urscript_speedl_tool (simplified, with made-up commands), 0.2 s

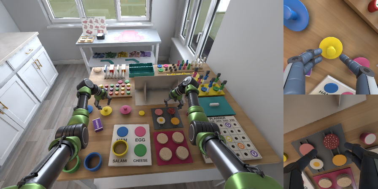R 228 750 621, 0 100 0, 98 0 -18, 69, tips 0 -44 145, 12 43 146, -12 43 146. L -277 749 628, 0 100 1, 83 -1 55, 44, tips 0 31 145, 12 -30 146, -12 -30 146. Base. Camera 1691, 0 71 70, 100 0 0

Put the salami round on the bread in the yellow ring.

right: speedl(in_tool([0.006, 0.004, 0.033, 0.00, 0.00, 0.06]), a=5)
right: rq_move(115)
right: set_thumb([0.000, 0.000, 0.000])
right: set_index([0.000, 0.000, 0.000])
right: set_middle([0.000, 0.000, 0.000])
left: speedl(in_tool([0.000, 0.000, 0.000, 0.00, 0.00, 0.00]), a=5)
left: rq_move(166)
left: set_thumb([0.000, 0.000, 0.000])
left: set_index([0.000, 0.000, 0.000])
left: set_middle([0.000, 0.000, 0.000])
set_base([0.000, 0.000, 0.00])
